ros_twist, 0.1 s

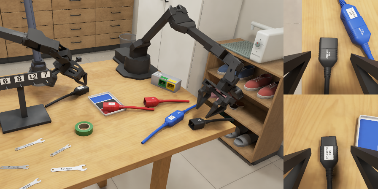R 177 121 63, -17 50 -85, 95 32 0, 60. L 571 456 65, -6 -49 -87, -99 13 0, 60. Camera 1174 -227 619, -72 48 -50, 51 86 8

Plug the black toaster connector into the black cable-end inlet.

right_twist: {linear: {x: 0.002, y: 0.007, z: 0.003}, angular: {x: 0.03, y: 0.00, z: -0.01}}
right_gripper: {position: 0.058}
left_twist: {linear: {x: 0.007, y: -0.002, z: -0.003}, angular: {x: 0.00, y: 0.00, z: 0.00}}
left_gripper: {position: 0.056}
